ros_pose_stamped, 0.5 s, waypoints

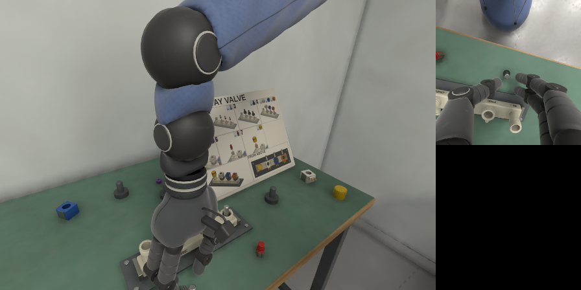R 609 5 63, -5 7 -100, 0 100 7, 25, tips 0 -24 177, 15 23 178, -15 23 178. Base. Camera 412 152 439, 60 -66 -45, -73 -68 2
pose: {position: {x: 0.6091, y: 0.0047, z: 0.0632}, orientation: {x: -0.001, y: -0.999, z: -0.033, w: 0.024}}
gripper: {position: 0.0248}
thumb: {thumb_x: 0.0000, thumb_y: -0.0244, thumb_z: 0.1765}
index: {index_x: 0.0152, index_y: 0.0231, index_z: 0.1779}
middle: {middle_x: -0.0152, middle_y: 0.0227, middle_z: 0.1779}
base: {forward: 0.0000, left: 0.0000, turn_left: 0.000}

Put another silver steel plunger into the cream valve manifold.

pose: {position: {x: 0.6089, y: 0.0019, z: 0.0367}, orientation: {x: -0.001, y: -0.999, z: -0.033, w: 0.024}}
gripper: {position: 0.0098}
thumb: {thumb_x: 0.0000, thumb_y: -0.0159, thumb_z: 0.1765}
index: {index_x: 0.0152, index_y: 0.0149, index_z: 0.1780}
middle: {middle_x: -0.0152, middle_y: 0.0146, middle_z: 0.1780}
base: {forward: 0.0002, left: 0.0001, turn_left: -0.001}
